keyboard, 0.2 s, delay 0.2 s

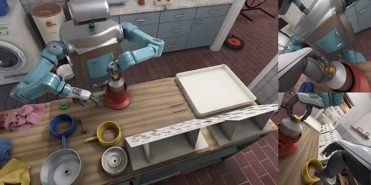R -232 712 468, 17 99 -1, 98 -17 -7, 58, tips 15 11 124, 24 83 125, 6 84 126. L -114 712 676, 0 100 0, 80 0 -60, 32, tips 15 -23 125, 24 -69 126, 6 -69 125. Base. Camera 1767, 3 79 61, 100 -4 0

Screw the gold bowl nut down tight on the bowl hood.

L> q22 z5 thumb 0 -1 -1 index 0 -1 0
